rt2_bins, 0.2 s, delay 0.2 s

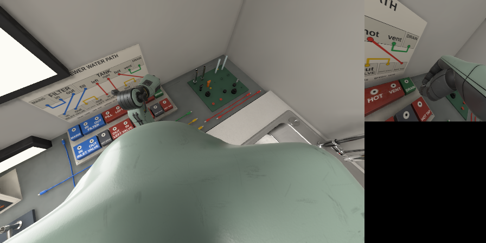R 556 -4 1088, 30 -5 -95, 73 -64 26, 0, tips 20 44 148, 22 72 150, 8 54 76, -13 51 67. Base. Camera 86 -20 1641, 38 -14 -91, -34 -94 0

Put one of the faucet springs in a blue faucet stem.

0 127 175 126 129 128 144 254 128 128 128 128 128 128 128 128 128 128 128 128 128 128 128
